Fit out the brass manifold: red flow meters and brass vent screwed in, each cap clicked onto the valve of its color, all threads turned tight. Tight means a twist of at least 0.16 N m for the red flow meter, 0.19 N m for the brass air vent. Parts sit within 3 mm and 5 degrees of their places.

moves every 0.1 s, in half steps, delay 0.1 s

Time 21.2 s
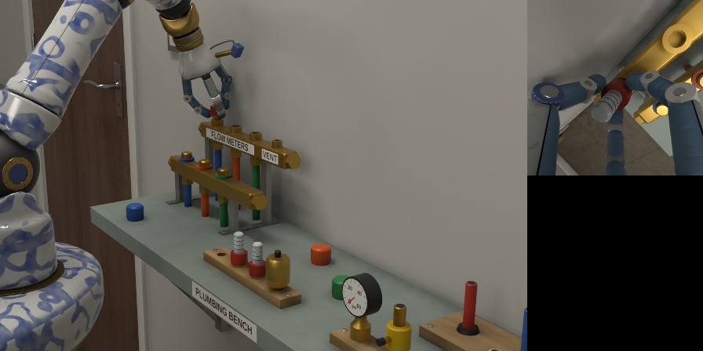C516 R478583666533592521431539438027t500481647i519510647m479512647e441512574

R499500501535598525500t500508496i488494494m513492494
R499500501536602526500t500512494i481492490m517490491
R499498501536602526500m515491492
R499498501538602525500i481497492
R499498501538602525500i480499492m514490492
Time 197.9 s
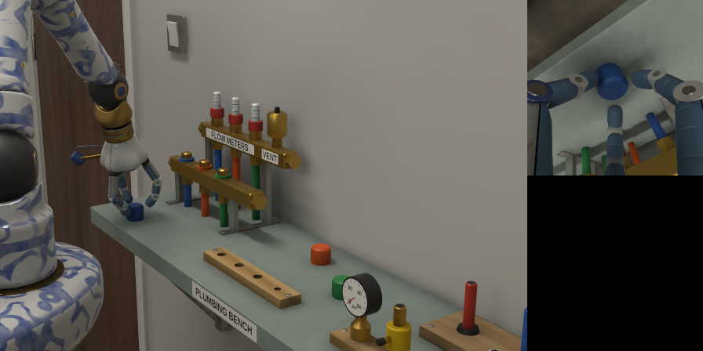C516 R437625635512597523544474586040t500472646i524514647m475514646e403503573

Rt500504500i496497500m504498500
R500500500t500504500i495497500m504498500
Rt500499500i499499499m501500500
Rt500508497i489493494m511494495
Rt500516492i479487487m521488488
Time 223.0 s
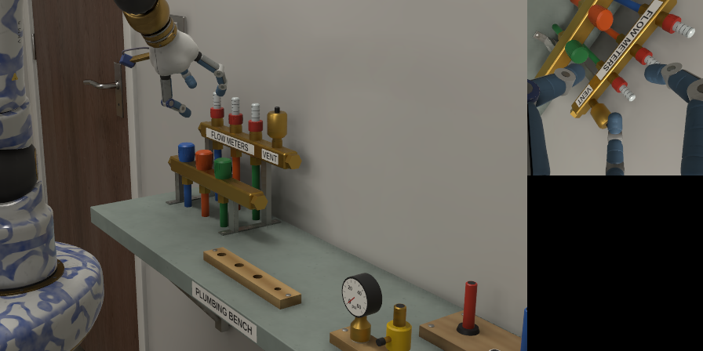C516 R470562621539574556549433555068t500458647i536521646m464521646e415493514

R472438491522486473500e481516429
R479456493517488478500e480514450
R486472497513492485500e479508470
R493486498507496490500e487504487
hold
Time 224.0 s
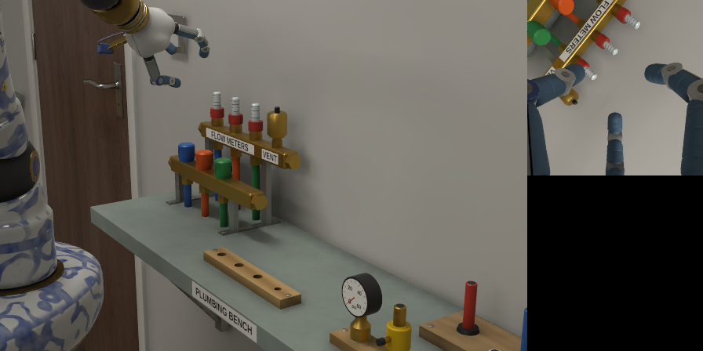C516 R465551620545557569531418548068t500458647i536521646m464521646e410496502

hold
hold
hold
hold
hold
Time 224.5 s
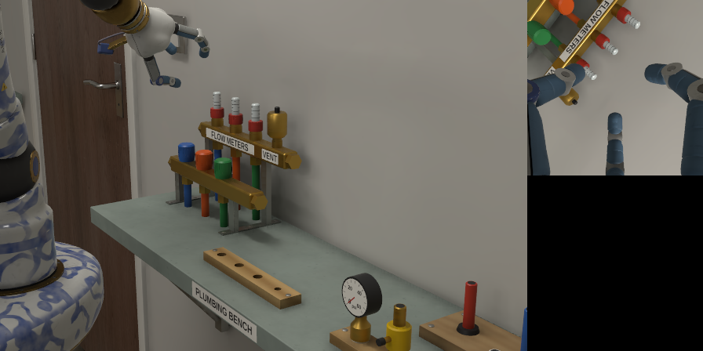C516 R465551620545557569531418548068t500458647i536521646m464521646e410496502

done
